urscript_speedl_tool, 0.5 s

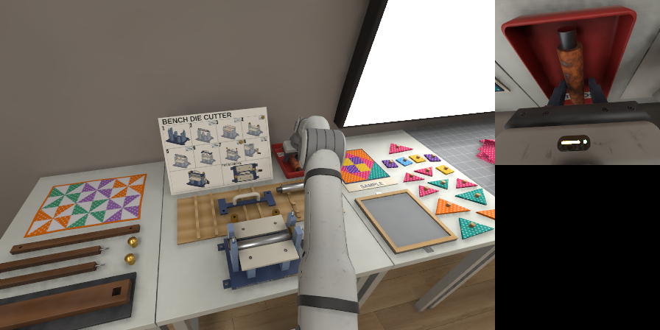R 199 677 869, -8 93 35, -97 0 -23, 42. Base. Camera 1500, 0 63 77, 100 0 0

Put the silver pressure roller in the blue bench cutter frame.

speedl(in_tool([0.001, 0.007, -0.119, -0.11, 0.07, -0.30]), a=5)
rq_move(133)
set_base([0.000, 0.000, 0.000])
